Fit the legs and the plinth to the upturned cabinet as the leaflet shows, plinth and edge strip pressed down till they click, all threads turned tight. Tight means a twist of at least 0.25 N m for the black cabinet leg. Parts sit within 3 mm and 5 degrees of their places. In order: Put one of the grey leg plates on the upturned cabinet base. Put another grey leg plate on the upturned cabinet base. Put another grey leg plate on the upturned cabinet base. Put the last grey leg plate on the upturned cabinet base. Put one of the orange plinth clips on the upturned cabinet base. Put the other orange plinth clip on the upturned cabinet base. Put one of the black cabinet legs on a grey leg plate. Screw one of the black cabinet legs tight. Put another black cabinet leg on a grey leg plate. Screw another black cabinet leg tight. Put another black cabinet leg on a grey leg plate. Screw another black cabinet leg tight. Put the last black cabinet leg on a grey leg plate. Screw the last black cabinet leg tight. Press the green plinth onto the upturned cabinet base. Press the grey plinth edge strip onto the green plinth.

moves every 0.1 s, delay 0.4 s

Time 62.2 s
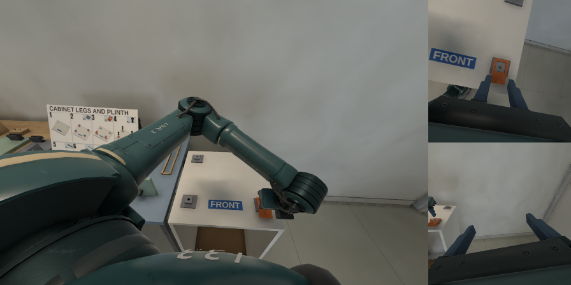C539 R620566217531512594589462475110e544605157 L545611307502593538600499495036e487543332 E533539

L500500500
R500495500e500495500 L500495500e500496500
R500488500e500487500 L500488500e500488500
R500480500e500480499 L500480500e500481500
R500475500e502478498 L500475500e500477500
R500474500e503478498 L500474500e500476500
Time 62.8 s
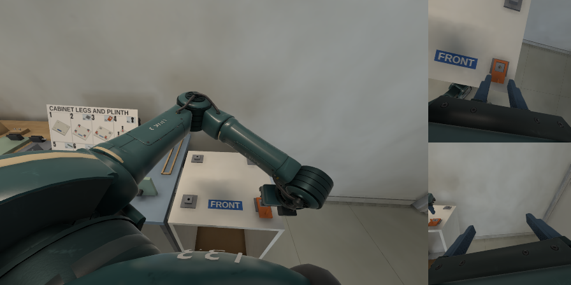C539 R620566217531512594589462475110e544605157 L545609306502593538600500495036e487542332 E533539

R500478500e501479499 L500478500e500478500
R500480500e499479500 L500480500e500480500
R500480500e499479501 L500480500e500480500
R500482500e498480502 L500481500e500480500
R500487500e496482504 L500487500e500483500
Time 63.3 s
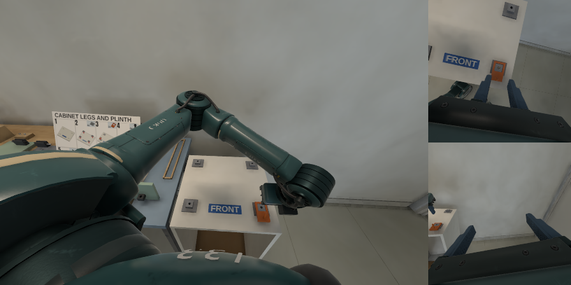C539 R620564217531512594589462475110e545603156 L545607306502593538600500495036e487540332 E533539

hold
hold
hold
hold
hold
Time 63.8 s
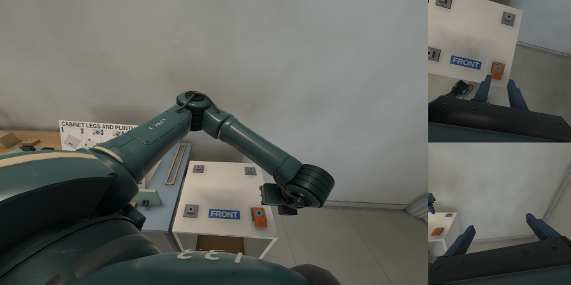C539 R620566217531512594589462475110e544605158 L545609306502593538600500495036e487542332 E533539

L489502509
L478504519
L467506526
L460507530
L457507531
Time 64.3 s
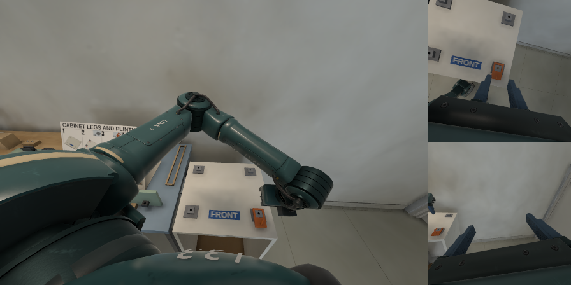C539 R620566217531512594589462475110e544605157 L545609307502593538600500495036e485542333 E533539

L455507530501501500500e446494506
L454507528
L454506526
L452506524
L451505522
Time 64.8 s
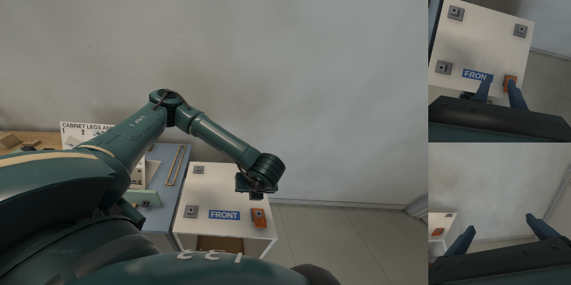C539 R620566217531512594589462475110e544605157 L525613321502593537600499495036e458542338 E533539

L450504520
L449504518e442497476
L447503516e442497469
L446502514
L446502510500501501500
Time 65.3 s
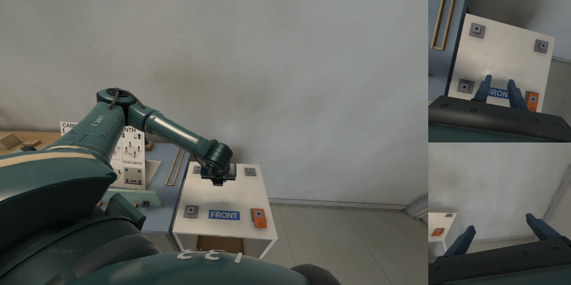C539 R620567217531512594589462475110e544605158 L499616334503593537600499494036e426542332 E533539

L446502508
L445501505
L445501503
L445500500
L445500498e475503438
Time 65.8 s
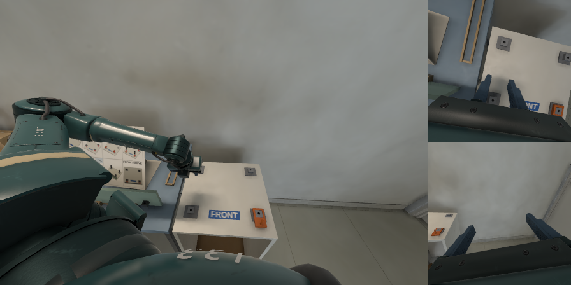C539 R620566217531512594589462475110e544605157 L471617341503593537600499493036e396542310 E533539

L444500496
L446500494
L445500492
L447500490
L447500489501501500500e501490456
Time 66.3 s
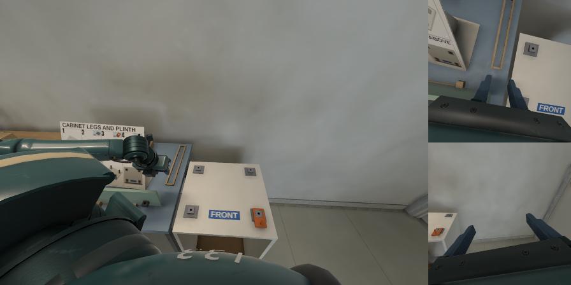C539 R620566217531512594589462475110e544605157 L442617341503593537600499493036e380543277 E533539

L447500488e503489461
L447500486e505489467
Re500500500 L447500485500500501500e505489471
L448501485e505484480
L450502484e505472492
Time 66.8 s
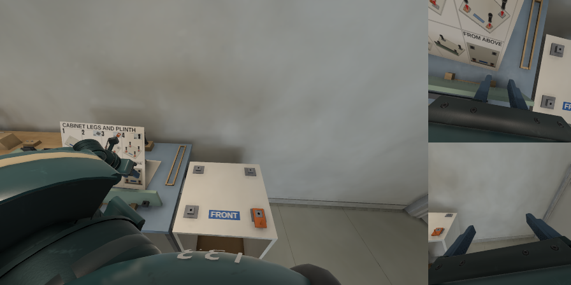C539 R620566217531512594589462475110e544605157 L413618336504593537600499492036e379538252 E533539

L449503484500501500500e504473500
L448503484e503485497
L448505484e501498497
L449507485e500506497
L449508487500500501500e498514499
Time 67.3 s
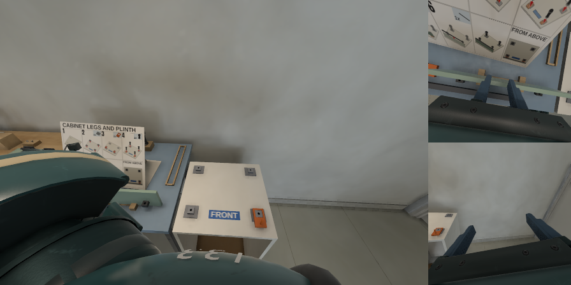C539 R620566217531512594589462475110e544605157 L385618327504593537600499492036e382527243 E533539

L449510490e497523500
L449514494
L452519500
L456522508
L463524515500501501500
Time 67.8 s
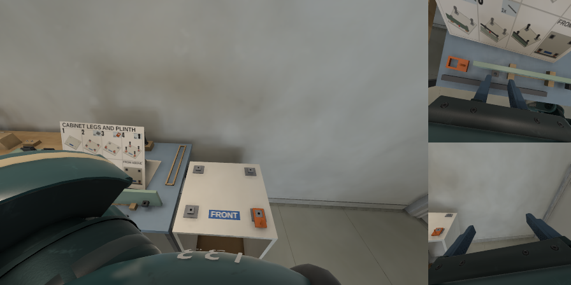C539 R620566217531512594589462475110e544605157 L357622319504593537600499492036e381532241 E533539

L474521517e500533532
L484515515500500501500
L493507508
L498502503
hold
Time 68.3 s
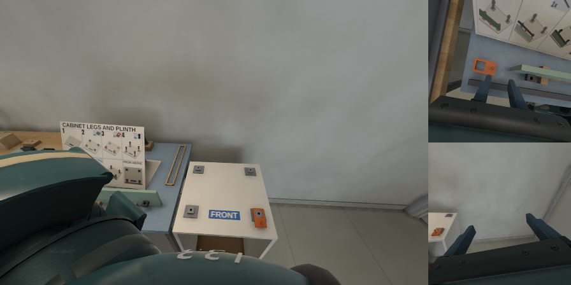C539 R620566217531512594589462475110e544605157 L334633322504593537600499490036e379551255 E533539

hold
hold
L502507506
L504514511500501500500
L504520509
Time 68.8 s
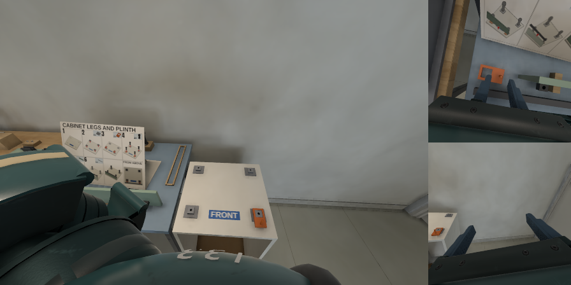C539 R620566217531512594589462475110e544605158 L331636325503593537600500491036e379554259 E533539

L501522502
L500520500
L500516500
L500510500
Le502506500
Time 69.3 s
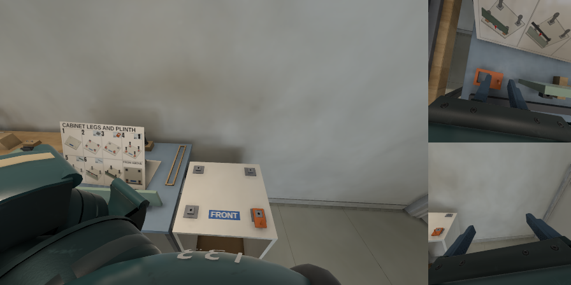C539 R620566217531512594589462475110e544605157 L332644328504593537599500490036e381560264 E533539

hold
hold
hold
L500500500500500500464
hold
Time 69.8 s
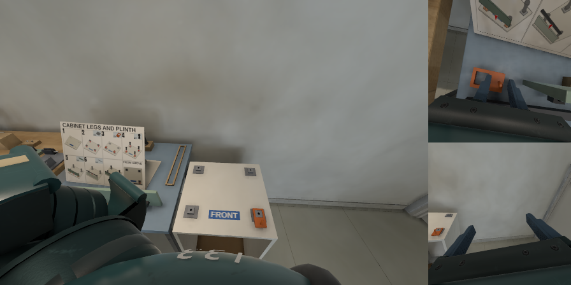C539 R620566217531512594589462475110e544605158 L332648328504593537599500489036e382564265 E533539

hold
hold
hold
hold
hold
hold
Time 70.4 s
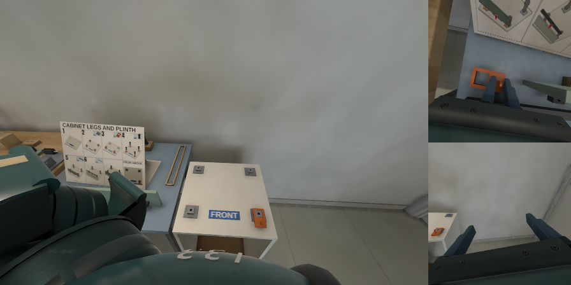C539 R620566217531512594589462475110e544605158 L332648328504593537599500489009e382564265 E533539

L500487504500501500500
L501473509500504500500
L506463517500508500500
L512460523500511500500
L520459525500512500500
L527460525500513499500
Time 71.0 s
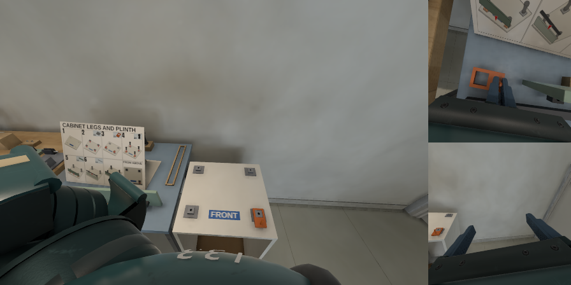C539 R620566217531512594589462475110e544605157 L332644330504593537599500488006e381560265 E533539

L532463522500513499500
L536467520500513500500e498483497
L541469517500512500500e499486492
L544471515501512500500
L547475512500513499500
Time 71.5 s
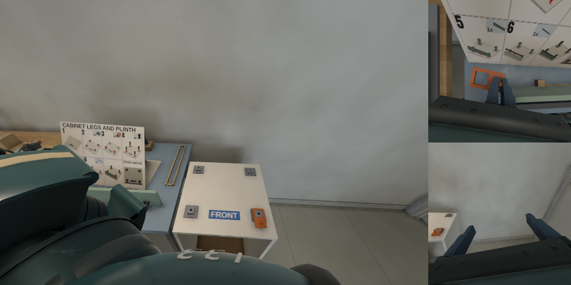C539 R620566217531512594589462475110e544605158 L341623342512593535595500468006e379547266 E533539

L548478510500512499500
L551482507500512499500
L552485504500512500500
L553488501500513500500e500497498
L553491499500513499500
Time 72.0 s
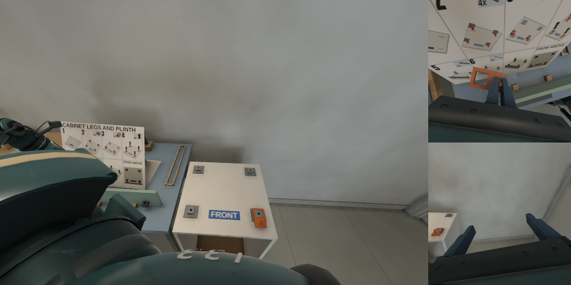C539 R620566217531512594589462475110e544605158 L365608350520593532585500447006e378539263 E533539

L553495496500512499500
L553499494500512500500
L554502491500512500500e500499503
L553505489499512499500e500502506
L552508487500512499500e500502507
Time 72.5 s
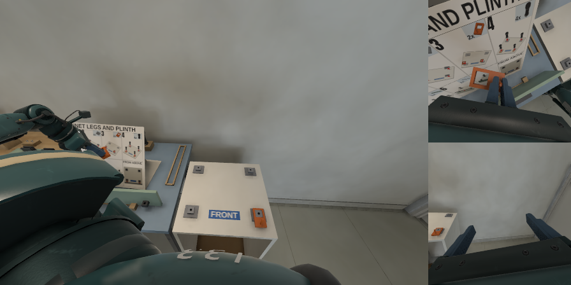C539 R620566217531512594589462475110e544605157 L393600351526593527570500429006e378536263 E533539

L551511484500512500500e501500510
L550514482500512500500e501500512
L547516480499512500500
L546518479500512500500
L544522477500512500500
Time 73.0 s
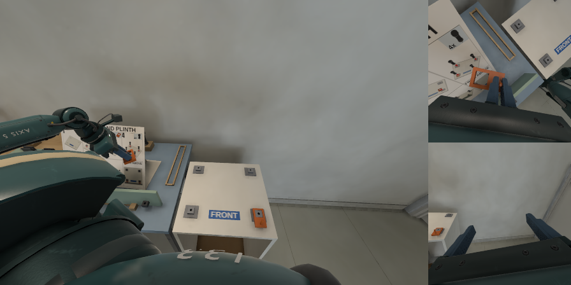C539 R620567217531512594589462475110e544605158 L422604345532593520553500415006e379536266 E533539

L542524476500512500500e504504523
L540526474500512500500
L538527473500512500500
L536528472499512500500
L534530471500512500500
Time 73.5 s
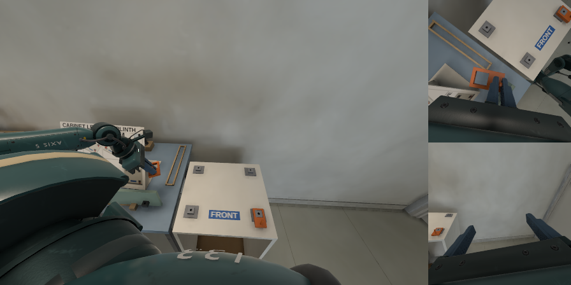C539 R620566217531512594589462475110e544605158 L447613334535593512532500405006e380536277 E533539

L531532470500511500500
L529532469500511499500
L526530472500511500500
L520525478500509500500
L513517484500506500500
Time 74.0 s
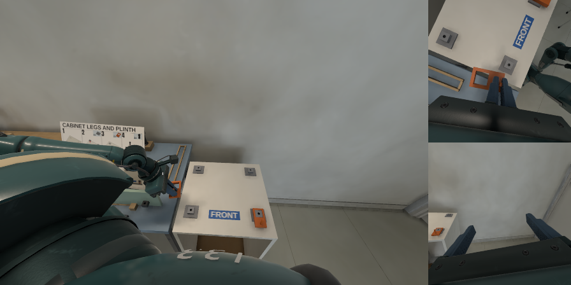C539 R620566217531512594589462475110e544605157 L466628319537593504510500401006e387540296 E533539

L506509491
hold
hold
hold
hold
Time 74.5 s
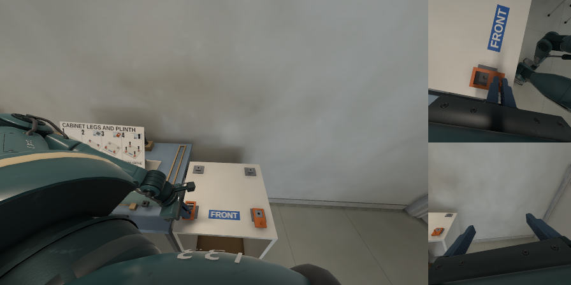C539 R620566217531512594589462475110e544605157 L477641307538593498494500400006e396546309 E533539

hold
hold
L499500501
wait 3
L499501500
L498501500
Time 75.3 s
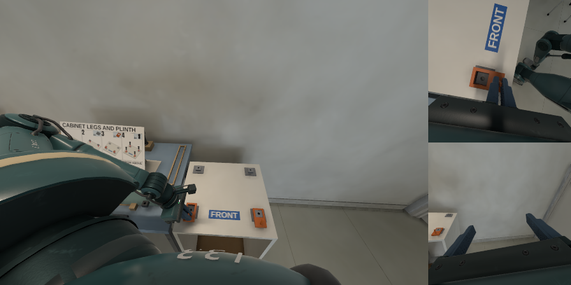C539 R620566217531512594589462475110e544605157 L477641307538593498495500400006e396546309 E533539

L498502500501500499500
L499503500
L500506500500500500500
L500508500
L499511500
L499514500
hold
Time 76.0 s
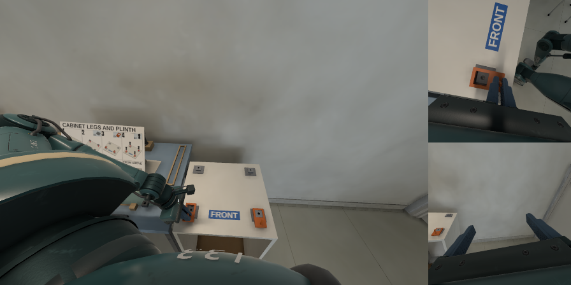C539 R620566217531512594589462475110e544605158 L477642307538592499495501400006e396547309 E533539

L499514501
hold
hold
L499504501
L499495501
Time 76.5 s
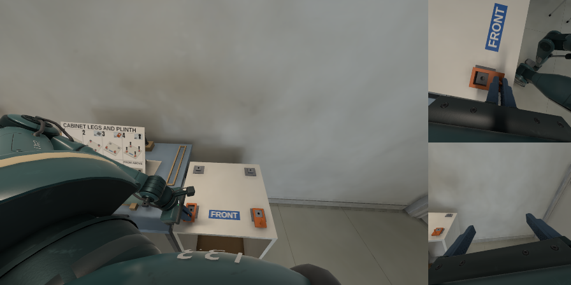C539 R620567217531512594589462475110e544605158 L477643307539592501494503400007e396547310 E533539

L499494500
hold
hold
hold
L500499500
hold
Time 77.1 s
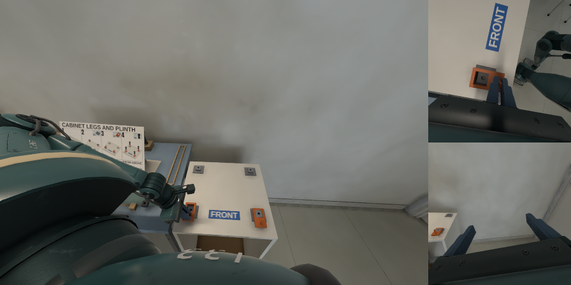C539 R620566217531512594589462475110e544605157 L477641307538592498495500400006e395546309 E533539

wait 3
L501501499500501500500
L501502499
L500503500
L500505500
L500508500
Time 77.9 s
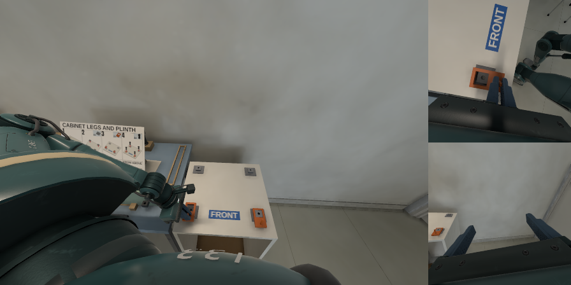C539 R620566217531512594589462475110e544605157 L477641307538592498495500400006e395546309 E533539

L500510500
L500509500
L500505500
hold
hold
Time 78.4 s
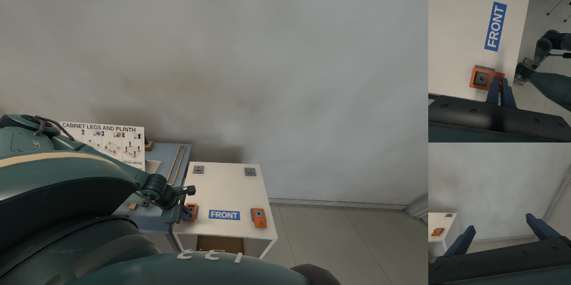C539 R620566217531512594589462475110e544605157 L477644307538592498494500400006e397548310 E533539

hold
L499500500500500500530
hold
L500500500
hold
hold
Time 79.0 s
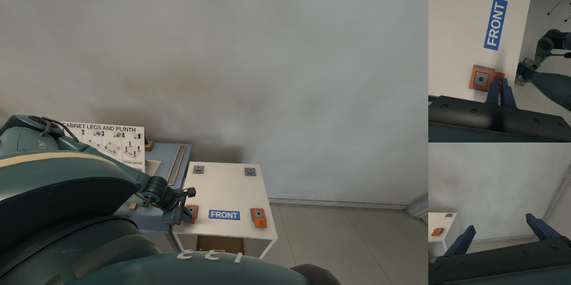C539 R620566217531512594589462475110e544605157 L477645307539592498494501400006e397548311 E533539

hold
hold
hold
L500486500
L498473501
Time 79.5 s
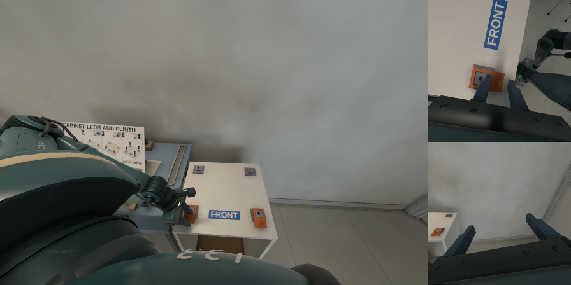C539 R620566217531512594589462475110e544605157 L477645307538592498494501400036e397548311 E533539

L489469508
L478471517
L467475522e474484458
L460477521e476487452
L456476512e479488446
L454475501e484485444
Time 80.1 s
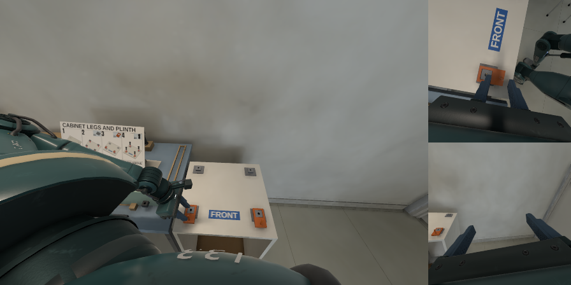C539 R620566217531512594589462475110e544605157 L472633310538592498494501400036e389541300 E533539

L456475490
L461477482
L471482481
L481488485
L490495493
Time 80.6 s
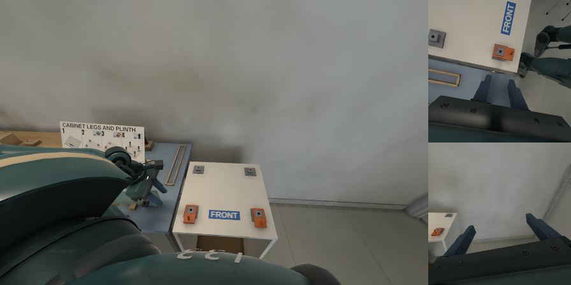C539 R620566217531512594589462475110e544605158 L449620314539592498494501400036e379533271 E533539

L496499498
hold
hold
hold
B497502495
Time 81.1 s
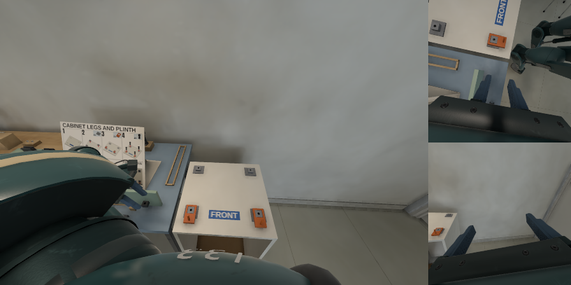C539 R620567217531512594589462475110e544605158 L440614308539592498494501400036e379528256 E533539

B493506485
B489510474
B485513464
B481517454
B477520446
B474523439
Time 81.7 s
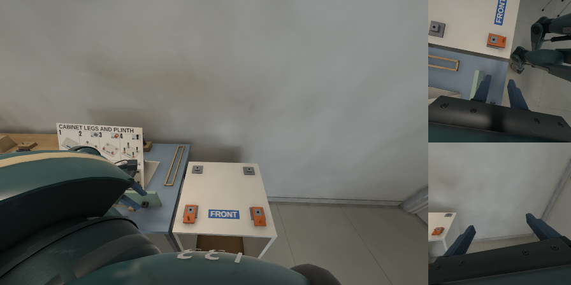C539 R620567217531512594589462475110e544605158 L440614308538592498494501400036e379528256 E533539

B471526433
B470528427
B468530423
B467530421
B467531420
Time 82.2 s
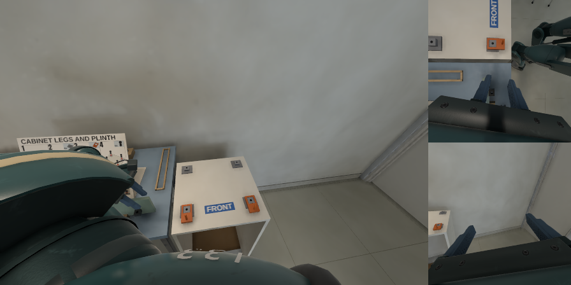C539 R620567217531512594589462475110e544605158 L440614308538592498494500400036e379528256 E533539

B468530422
B469529424
B470528427
B472526432
B474523439
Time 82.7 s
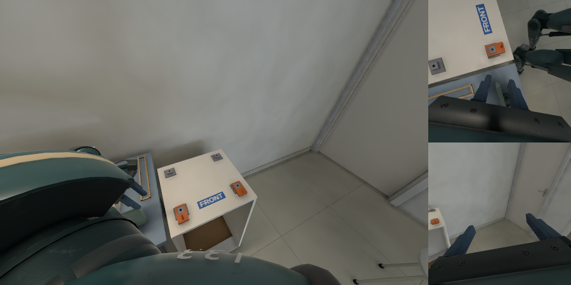C539 R620567217531512594589462475110e544605158 L440615308538592498494500400036e379528256 E533539

B478520446
B482516456
B485513465
B489509475
B493505485
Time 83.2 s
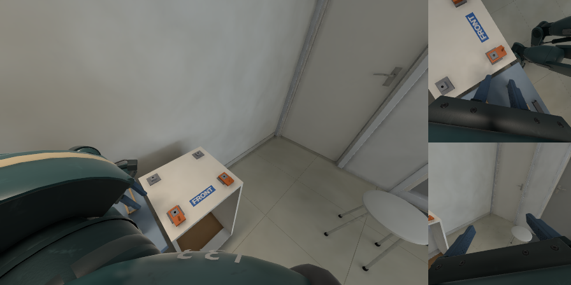C539 R620566217531512594589462475110e544605158 L440615308538592498494501400036e379528256 E533539

L501500500
hold
hold
hold
hold
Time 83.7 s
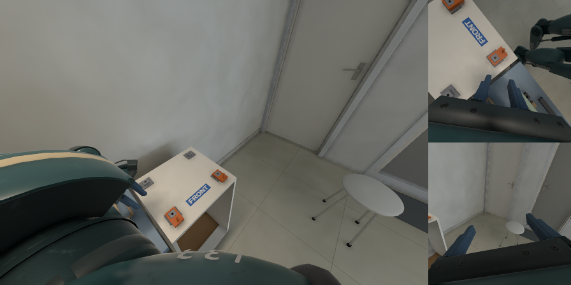C539 R620566217531512594589462475110e544605158 L440615308538592498494501400036e379528256 E533539

L491496505500493501526
L481491510500485502500
L472488514500478503500
L467487516500474503500e504493479
L463486516499471503500e505493481
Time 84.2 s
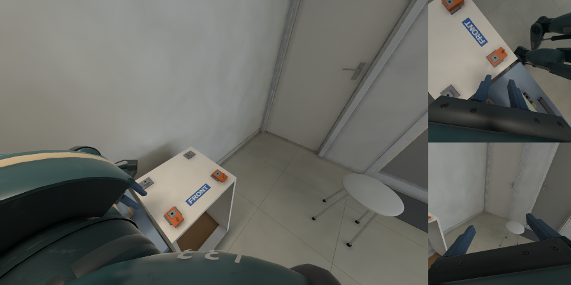C539 R620567217531512594589462475110e544605158 L439614309538593500498501400036e379528255 E533539

L462486515499471503500e505492484
L462487513498471503500e505491488
L462488512498471503500e504491490
L462489510498472503500
L461490509497472503500
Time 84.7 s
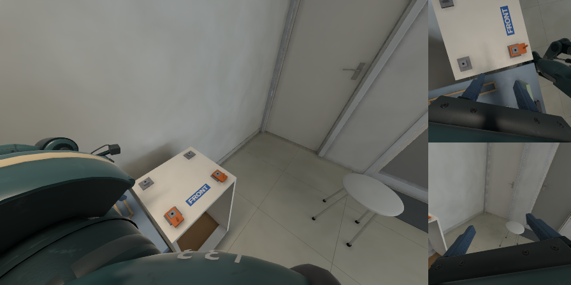C539 R620567217531512594589462475110e544605158 L421607317529595515544500410062e382524245 E533539

L461491507497472502500
L460492505497471502500
L461494503497471502500e502493501
L461495502497472502500
L461497501497472501500
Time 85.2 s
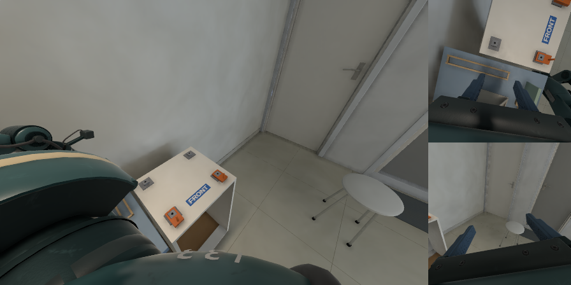C539 R620567217531512594589462475110e544605158 L400601322514597521584500446062e384518242 E533539

L460498499496471500500
L461500497496471500500
L462501496496472500500
L462502496496472499500e498501510
L462503495497472499500
